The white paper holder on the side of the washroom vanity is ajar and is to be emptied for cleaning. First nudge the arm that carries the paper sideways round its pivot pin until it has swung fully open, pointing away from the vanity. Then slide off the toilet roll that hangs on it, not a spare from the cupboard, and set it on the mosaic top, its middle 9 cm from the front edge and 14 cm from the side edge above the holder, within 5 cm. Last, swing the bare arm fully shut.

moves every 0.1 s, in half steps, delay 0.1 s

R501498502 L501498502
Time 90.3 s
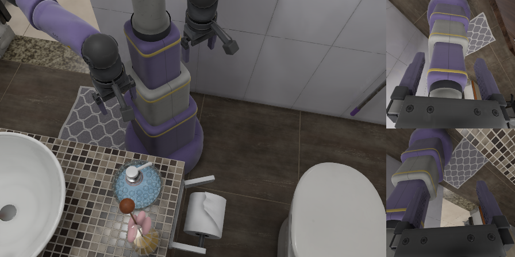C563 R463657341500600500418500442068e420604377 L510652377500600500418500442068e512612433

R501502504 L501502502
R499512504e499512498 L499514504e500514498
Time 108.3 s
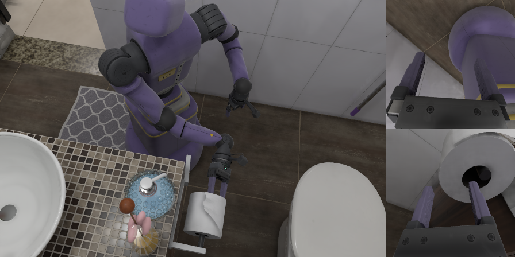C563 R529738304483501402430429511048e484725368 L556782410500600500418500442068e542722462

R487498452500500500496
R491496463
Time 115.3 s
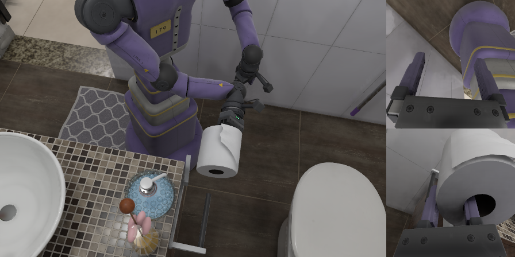C563 R532689327483501402430430512029e486674377 L556736410501600500418500443068e542676463

hold
R496496501 L498496500500500500500
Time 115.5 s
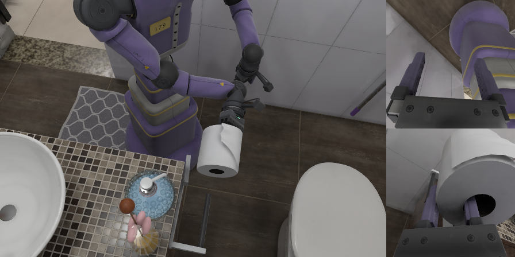C563 R532689327483501402430430512029e486674376 L556736410500600500418500442068e542676463

hold
hold
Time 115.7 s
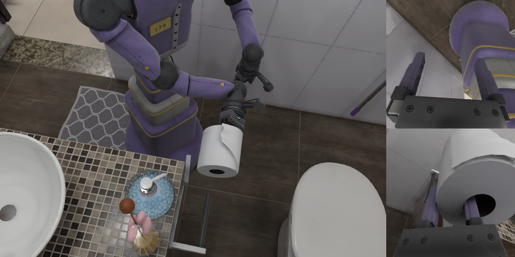C563 R532689327483501402430430511029e486674376 L556736410500600500418500442068e542676463

hold
Re507486481
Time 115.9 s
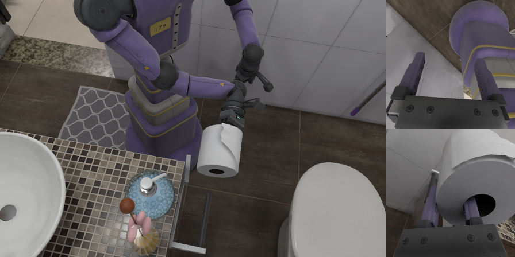C563 R532689327483501402430430512029e486674376 L556736410500600500418500442068e542676463

Re509478465
Re511476466
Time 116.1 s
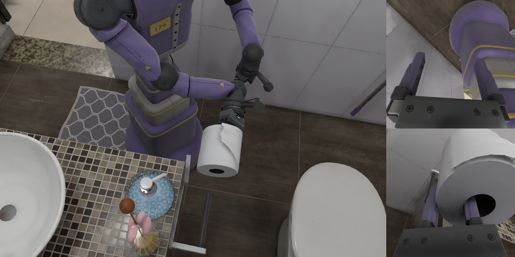C563 R532689327483501401430430512029e486673374 L556736410500600500418500442068e542676463

Re513474472
Re516472477 L498498501
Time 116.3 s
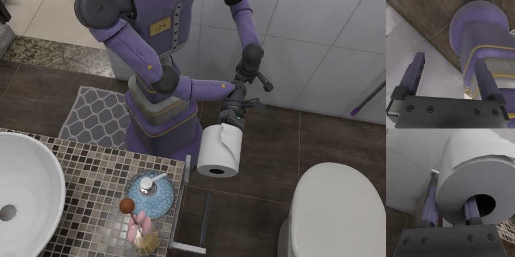C563 R532689327483501401430430512029e487671370 L556736409500600500418500442068e542676463

Re515470479
Re516470483
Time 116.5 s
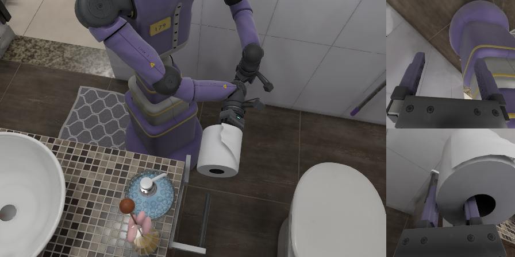C563 R532689327483501401430430512029e489667366 L556736410500600500418500442068e542676463

Re519470488
R498496501502500500500e520468493
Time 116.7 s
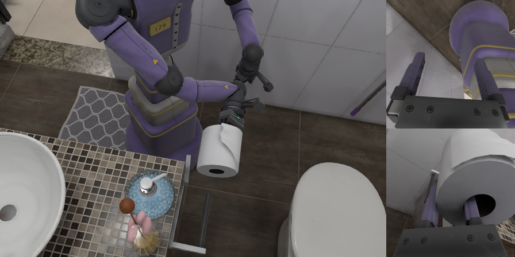C563 R532689327483501401430430512029e491663365 L556736410500600500418500442068e542676463

Re520468495
R497496503507498498500e524454487
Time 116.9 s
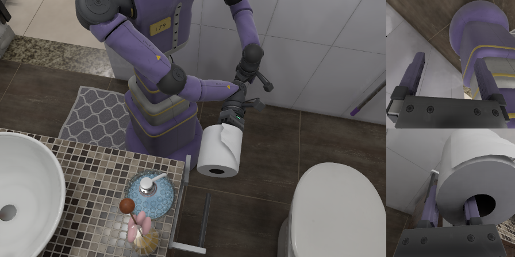C563 R532689327483501401430429511029e492662364 L556736410500600500418500442068e542676463

R489496503514498493500e519442474
R480494505521496491500e507440463
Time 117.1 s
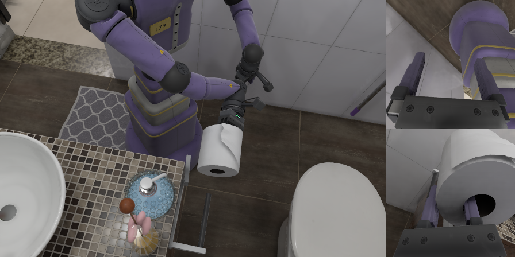C563 R532689327484504401429430508029e494657363 L556736410500600500418500442068e542676463

R475492508528494488500e491444453
R475492510532494487500e477456449
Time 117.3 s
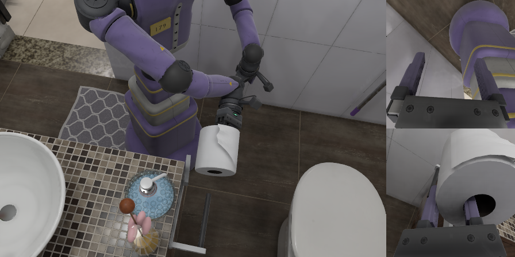C563 R530688328487513402426433501029e495650358 L556736410500600500418500442068e542676463

R477492511534494488500e474468455
R478492513532494487500
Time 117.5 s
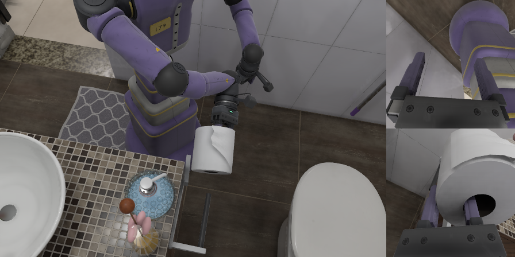C563 R527688329490526404423437491029e492645352 L556736410500600500418500442068e542676463

R478492513532492485500
R480490514532492485500e468464463
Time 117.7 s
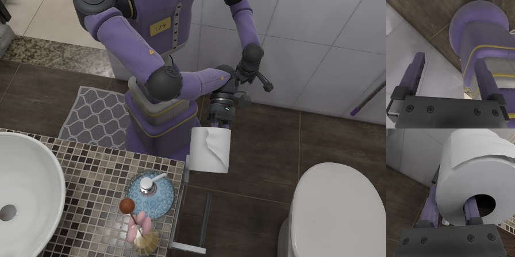C563 R525687330494538408421442481029e489642348 L556736410500600500418500442068e542676463

R480490514532492485500e467462467
R478492513532492485500e459474467
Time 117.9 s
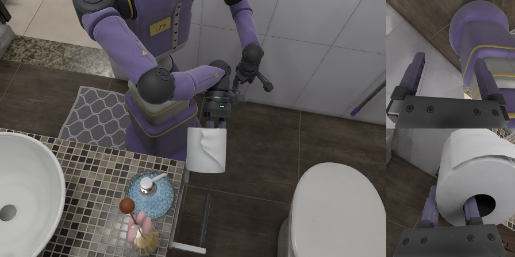C563 R523686332499549413418450472029e485638343 L556736410500600500418500442068e542676463

R478492513532492485500
R476490515532492487500
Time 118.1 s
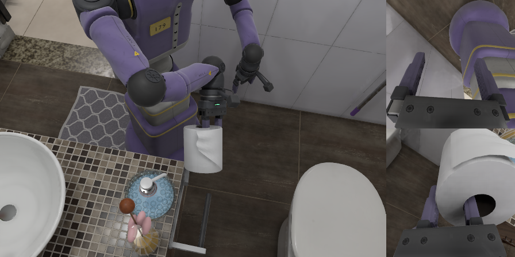C563 R521686333505560420417458464029e480635339 L556736410500600500418500442068e542676463

R474490514532494487500
R472492514534494488500
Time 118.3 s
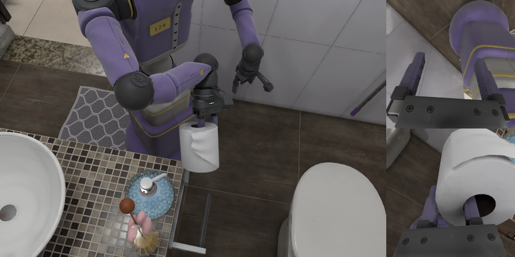C563 R518685335509569428416466457029e475633336 L556736410500600500418500442068e542676463

R470492513533492490500
R464490512533494490500
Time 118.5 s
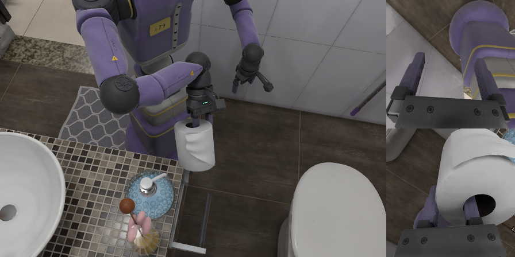C563 R514684336515579440416478450029e464632332 L556736410500600500418500442068e542676463

R458492510535494492500
R449494508534494496500 L498498501500500500500
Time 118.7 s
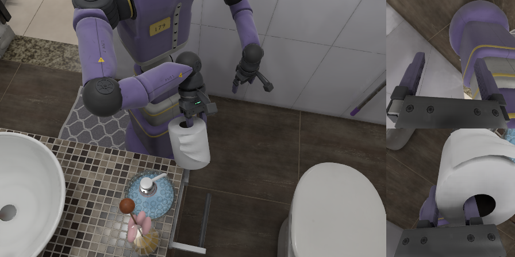C563 R510684337517584449416485447029e460631331 L556736410500600500418500442068e542676463

R439494506533496498500
R427496503534498502500
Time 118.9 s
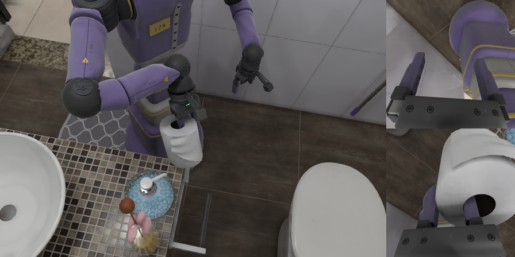C563 R504684338519590461417493444029e450631330 L556736410500600500418500442068e542676463

R414502499533498510500
R407506494529498515500
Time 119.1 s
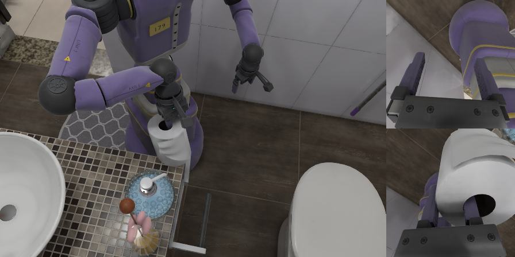C563 R496684338517595473418499443029e439630330 L556736410500600500418500442068e542676463

R401506490528500519500
R408508480524500518500
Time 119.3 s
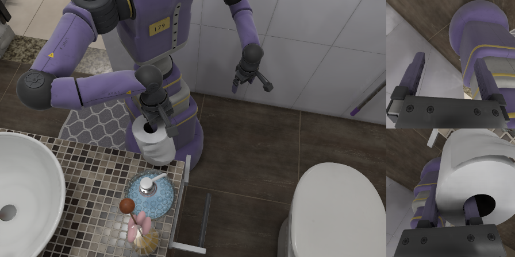C563 R485685337511598484418500443029e428630333 L556736410500600500418500442068e542676463

R422510466518500513500
R437510456512500509500
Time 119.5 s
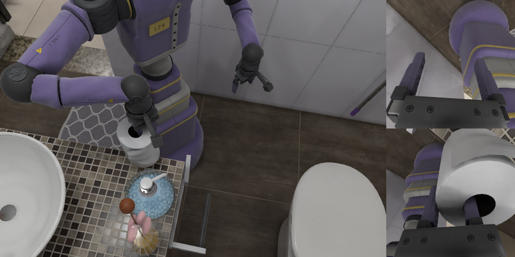C563 R474686334504600495418501443029e416630339 L556736410500600500418500442068e542676463

R448510450506500508500
R460514451503498505500
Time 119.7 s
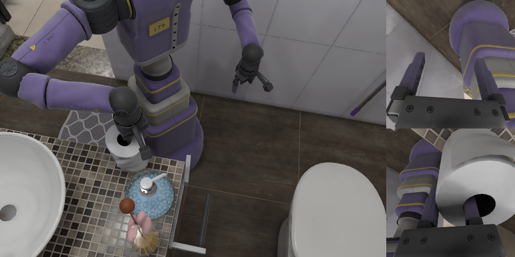C563 R468688329502600499418501443029e413630341 L556736410500600500418500442068e542676463

R471516458501498502500
R485514470501500502500
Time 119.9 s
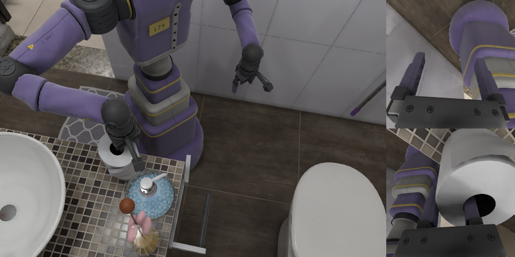C563 R465690324501600501418501443029e412631342 L556736409500600500418500442068e542676463

R498512485
R503508495
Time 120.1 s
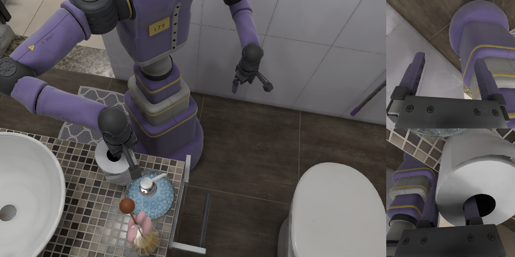C563 R464691322500600501418501443029e413631341 L556736409500600500418500442068e542676463

hold
hold
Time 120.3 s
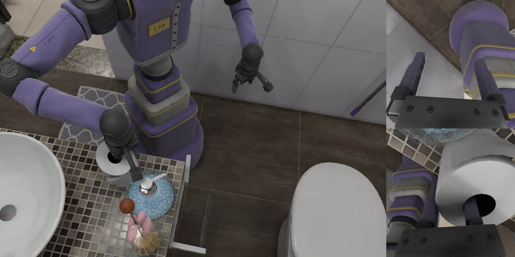C563 R464692322500600501418500443029e413631341 L556736410500600500418500442068e542676463

R500498502
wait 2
R501498502
hold
R501498502
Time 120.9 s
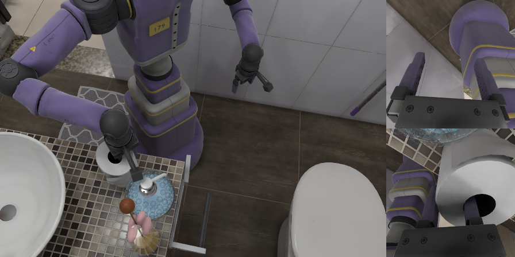C563 R465692322500600501418500443029e414631341 L556736410500600500418500442068e542676463

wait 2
R501496502
R504494501
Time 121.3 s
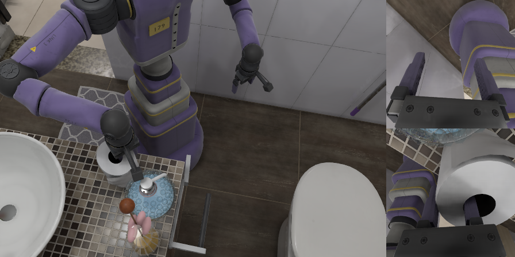C563 R465692322500600501418500443029e414631341 L556736410500600500418500442068e542676463

R502496500
R500502500500500500517
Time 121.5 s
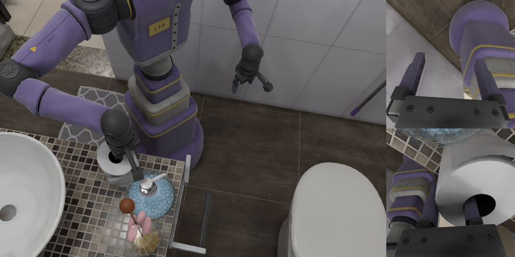C563 R465692321500600501418500443029e414631340 L556736409500600500418500442068e542676463

hold
hold
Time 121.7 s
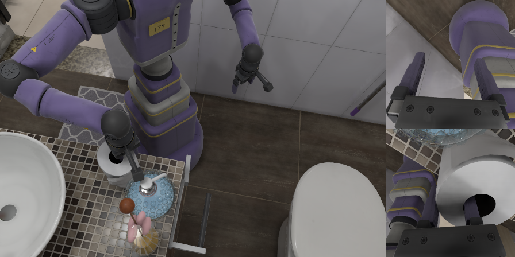C563 R465692321500600501418500443029e414631340 L556736410500600500418500442068e542676463

hold
hold
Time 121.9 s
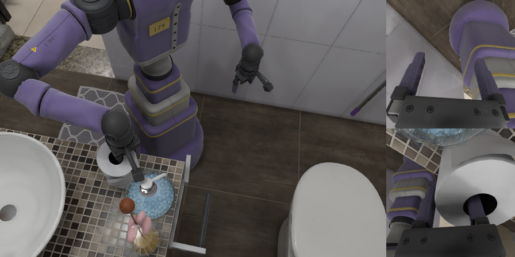C563 R465692321500600501418500443045e414631340 L556736410500600500418500442068e542676463

hold
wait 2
R500470502
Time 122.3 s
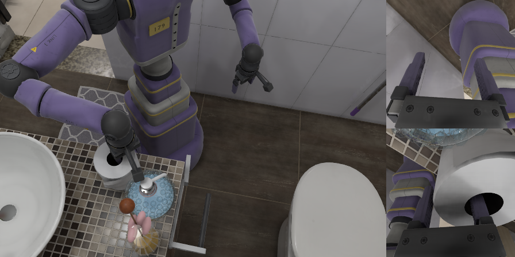C563 R465692321500600501418500443046e414631340 L556736410500600500418500442068e542676463

R501442504498500500497
R512424511496504499500
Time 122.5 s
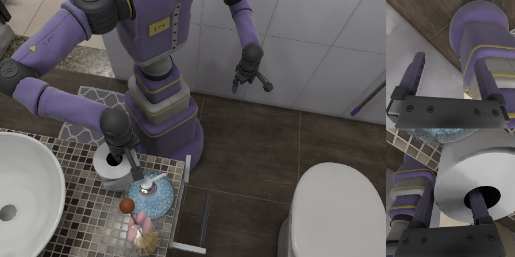C563 R465688321500600500418500443046e414631341 L556736409500600500418500442068e542676463

R526424519492510498500
R548458530487518495496
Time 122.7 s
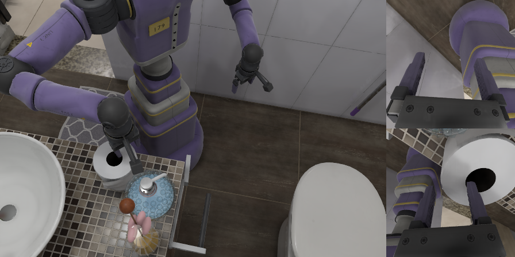C563 R468677323501600497416499446043e414628340 L556736410500600500418500442068e542676463

R566500543483526492490e542492473
R573522549482528491500e561496468
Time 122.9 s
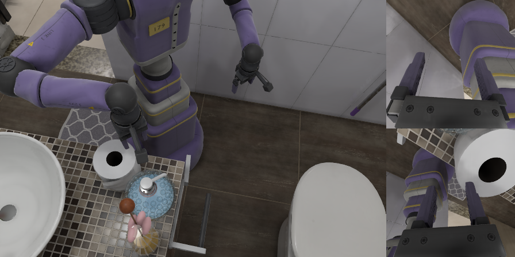C563 R475677327503600491411498454033e418627338 L556736410500600500418500442068e542676463

R573528547480530491492
R566540541478530488500
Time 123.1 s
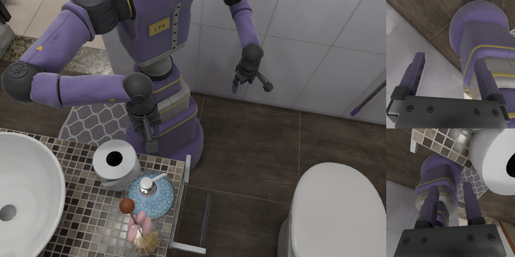C563 R481680331504599484408498462027e422627336 L556736409500600500418500442068e542676463

R556554532478528490490
R546572522477526492500
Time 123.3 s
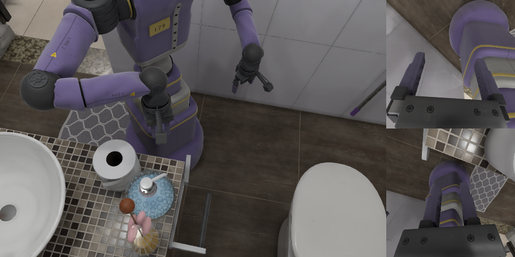C563 R488685335505597475404498473018e430629332 L556736410500600500418500442068e542676463

R536586511477526492492
R528594505475524494500
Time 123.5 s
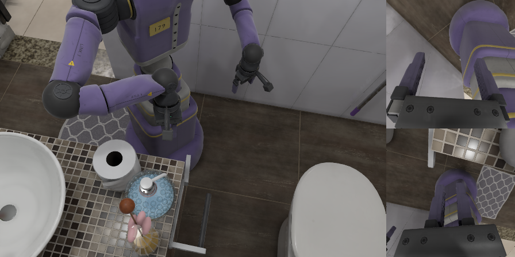C563 R493693336504594467402498483008e439634331 L556736410500600500418500442068e542676463

R521598499477522494495e563564513
R514594495481518495500e547558518
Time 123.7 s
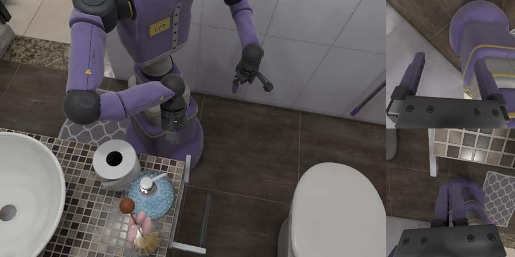C563 R497707336501590456400499494000e450645332 L556736410500600500418500442068e542676463

R506586491486512497500e532552520
R501578488e519542517
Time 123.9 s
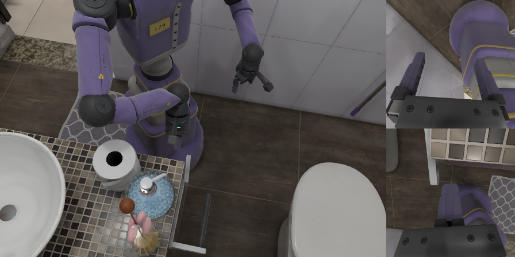C563 R497715335500588452400499499000e453648333 L556736410500600500418500442068e542675463

R504566484499502498500
R524542485
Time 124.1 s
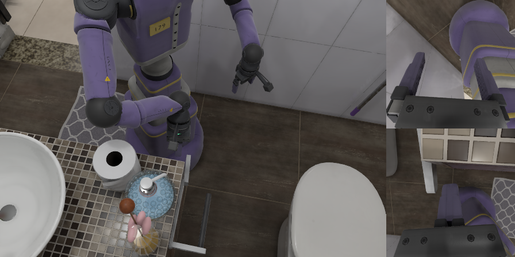C563 R498723334499587450400499500000e455652335 L556736410500600500418500442068e542676463

R548516487
R561504486
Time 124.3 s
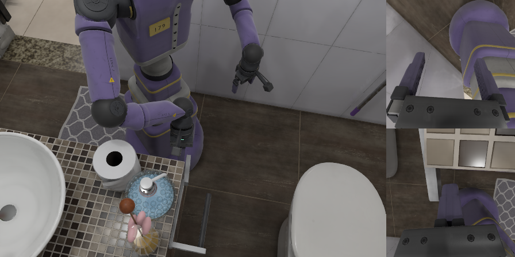C563 R502727332499587450400500501000e457655336 L556736410500600500418500442068e542676463

R562500482
R558498473
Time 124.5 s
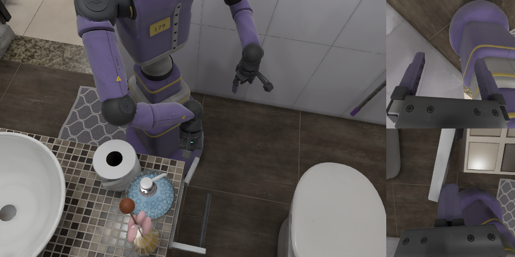C563 R509727330499587451400500501000e462656338 L556736410500600500418500442068e542676463

R551496461
R543496451e538494513
